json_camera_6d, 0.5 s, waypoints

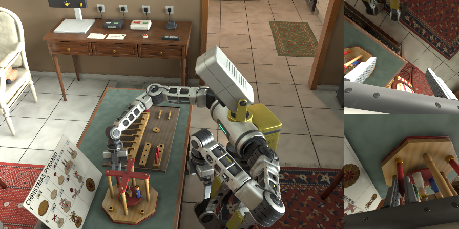R -261 290 1620, 7 99 12, 99 -8 7, 13. L 101 250 1241, 2 80 60, 32 57 -76, 110. Base. Camera 2097, -2 -80 -60
{"right": {"position": [-0.261, 0.290, 1.620], "rotation": [-0.082, -0.115, 0.990, 0.994, -0.078, 0.073], "gripper": 0.013}, "left": {"position": [0.101, 0.250, 1.241], "rotation": [0.949, -0.202, 0.243, 0.315, 0.565, -0.762], "gripper": 0.110}, "base": [0.000, 0.000, 0.000]}

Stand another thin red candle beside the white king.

{"right": {"position": [-0.260, 0.300, 1.628], "rotation": [-0.078, -0.114, 0.990, 0.995, -0.069, 0.070], "gripper": 0.000}, "left": {"position": [0.101, 0.251, 1.241], "rotation": [0.949, -0.202, 0.243, 0.315, 0.565, -0.762], "gripper": 0.110}, "base": [-0.001, 0.000, 0.000]}
